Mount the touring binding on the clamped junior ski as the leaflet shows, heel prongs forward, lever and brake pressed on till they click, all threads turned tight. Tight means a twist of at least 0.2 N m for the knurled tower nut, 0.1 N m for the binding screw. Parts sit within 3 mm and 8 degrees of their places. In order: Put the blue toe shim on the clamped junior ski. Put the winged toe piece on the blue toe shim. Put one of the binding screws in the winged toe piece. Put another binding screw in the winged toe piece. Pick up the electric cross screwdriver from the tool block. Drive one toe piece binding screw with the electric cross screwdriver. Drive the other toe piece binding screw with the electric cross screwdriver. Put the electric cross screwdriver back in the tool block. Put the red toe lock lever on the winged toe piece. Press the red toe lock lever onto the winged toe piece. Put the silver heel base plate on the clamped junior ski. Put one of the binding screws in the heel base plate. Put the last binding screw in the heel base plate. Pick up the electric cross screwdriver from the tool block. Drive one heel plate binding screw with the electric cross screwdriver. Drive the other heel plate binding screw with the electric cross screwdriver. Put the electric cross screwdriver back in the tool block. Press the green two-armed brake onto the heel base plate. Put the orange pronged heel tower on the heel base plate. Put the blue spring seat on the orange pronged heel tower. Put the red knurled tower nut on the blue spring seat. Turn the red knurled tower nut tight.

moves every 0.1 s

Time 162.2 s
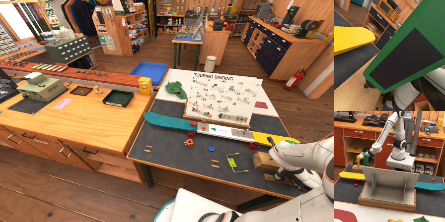C545 R649671296508599492598491484008t524545655i525588657m509562606r486557594l470556584e558535255

Rt501506500i501494500
hold
Rt500504500i501494500
Ri501494500
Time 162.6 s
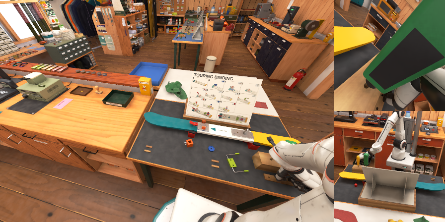C545 R649671296508599492598491484000t524551655i526581657m509562606r486557594l470556584e558535255

Rt500503500i501494500
Rt500503499i500494499
Rt500504499
Rt500501499i500498499
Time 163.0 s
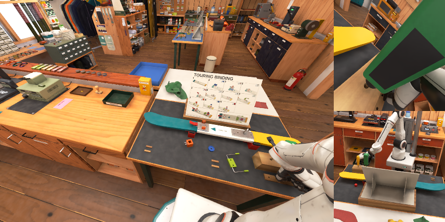C545 R649671296508599492598491484000t524553655i526577658m509562605r486557594l470556584e557535255

Rt501503498i501496497m500500497r500500497l500500498
Ri501495497m500499495r500500496l501500496
Rt501504498i501495497r500500496
Rt500505498m500500495r500500496l501501496
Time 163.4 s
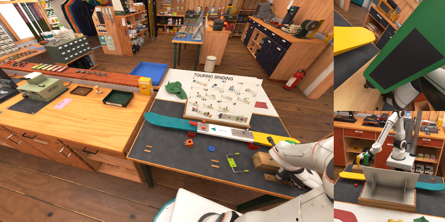C545 R649671296508599492598491484000t525552655i526577657m509561601r486557590l470556581e557535255

R500499500m500500495r500500496l501501496
R500495500r500501496
R499491500m500500496r500501496l500501497
R495486498500502500500m500500496r500501496l500501497
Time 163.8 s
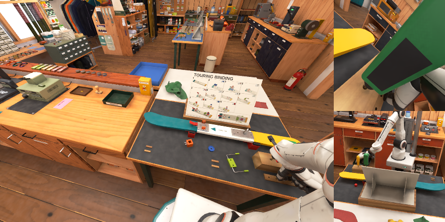C545 R649668296508599492598491484000t524553655i526577657m509561595r486557585l470557576e556534254

R490482497500505500500
R480480498500510500500m500501497r499502498l500501498
R472481498500515500500
R466483502500518501500
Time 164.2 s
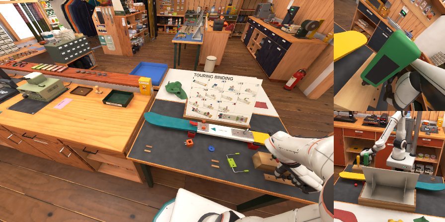C545 R641661295508599491595490470000t524553655i526577657m509562592r486559582l469559574e549533249

R463485506501519502500m500501500r500501499
R464487512500519502500
R467488517500519502500
R469488523500519502500
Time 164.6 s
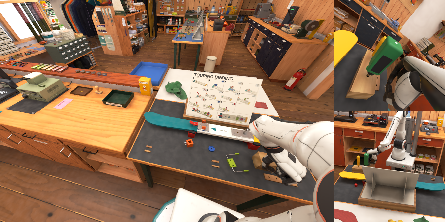C545 R626654300505599491582491444000t524553655i526577657m509563592r486560582l469559574e548533249

R471489526500519502500
R475490530500520502500
R479491533501519502500
R482492536501519502500
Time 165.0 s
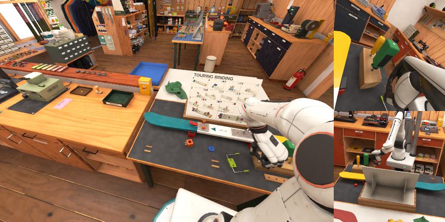C545 R614649315503600491560492420000t524553655i526577657m509563592r486560582l469559574e552535260

R485493537501519502500
R489493539501519501500
R491494539501519501500
R493495539501519501500
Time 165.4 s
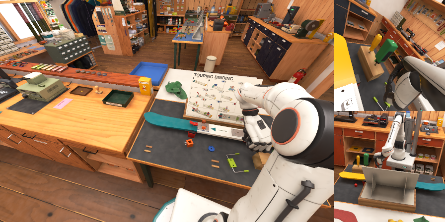C545 R608646332500600492534492406000t524553655i526577657m509563592r486560582l469559574e558540276

R496496540502519501500
R498497541502519500500
R500498540501519500500
R502501539502519500500
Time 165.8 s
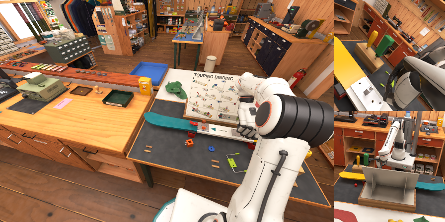C545 R608645349498600493506493400000t524553655i526577657m509563592r486560582l469559574e564551293

R504505537502517500500
R504512526502512500500
R503517515502507500500
R502511506
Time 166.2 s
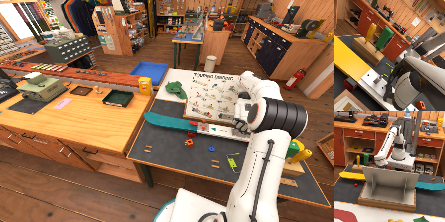C545 R608649359498600494490494401000t524553655i526577657m509563592r486560582l469559574e570562304

hold
R501499499
hold
hold
hold
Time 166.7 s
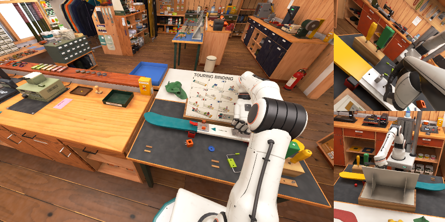C545 R609650360498600495489495401000t524553655i526577657m509563592r486560582l469559574e570562304

hold
R500499498
hold
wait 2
R500503499
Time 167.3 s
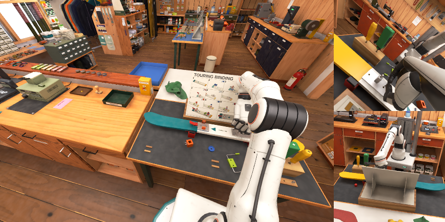C545 R609650360498600495489495401000t524553655i526577657m509563592r486560582l469559574e570562304

R501506499
R500505499
R500502499
R499501498
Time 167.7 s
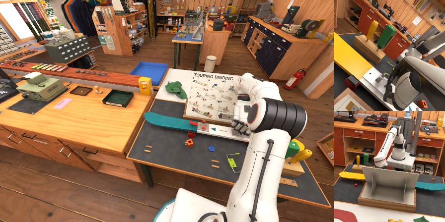C545 R609653360498600495489495401000t524553655i526577657m509563592r486560582l469559574e570562304

hold
R499500498
R499501498
R500502499
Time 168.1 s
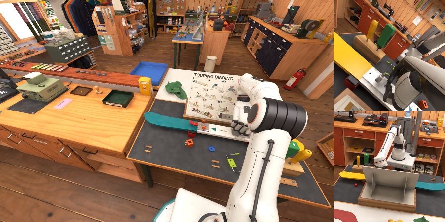C545 R609653359498600495490495401000t524553655i526577657m509563592r486560582l469559574e570562304

R501502500
hold
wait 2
R500500499
R500501499
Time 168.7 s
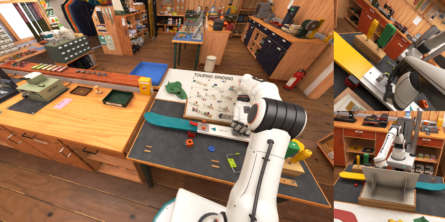C545 R609654359498600495490495401000t524553655i526577657m509563592r486560582l469559574e570563305

R500502499
R500503499
R500503499
R500503499t500503498i501497498
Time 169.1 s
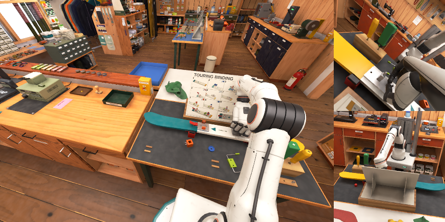C545 R609656360498600495490495401000t524553655i526577657m509563592r486560582l469559574e571563305

Rt500501499i500499499
Rt500499500i500501500
Rt500498500
Rt500497500i499503500
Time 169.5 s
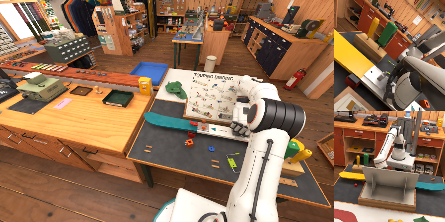C545 R609656360498600495490495401000t524552655i526578657m509563592r486560582l469559574e571563305

Rt500494500i499508500m500498504r500498503l500499502
Rt500496500m500498506r500496505
Rt500498500m500500504r500498509l501497508
Rm499500509
